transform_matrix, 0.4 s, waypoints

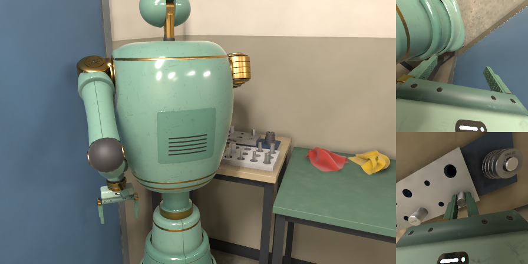R 584 -347 903, -6 8 -100, 78 62 0, 19. L 33 205 775, 0 0 -100, 0 100 0, 110. Base. Camera -1053 256 1448, 90 -29 -31, -31 -95 0
right matrix: -0.620 0.782 -0.060 0.584 0.778 0.623 0.076 -0.347 0.097 0.001 -0.995 0.903; gripper: 0.019
left matrix: -1.000 0.002 -0.004 0.033 0.002 1.000 0.000 0.205 0.004 0.000 -1.000 0.775; gripper: 0.110
base: 0.000 0.000 0.000

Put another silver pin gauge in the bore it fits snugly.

right matrix: -0.620 0.782 -0.060 0.584 0.779 0.623 0.079 -0.347 0.099 0.002 -0.995 0.903; gripper: 0.032
left matrix: -1.000 0.008 0.001 0.034 0.008 1.000 -0.006 0.205 -0.001 -0.006 -1.000 0.774
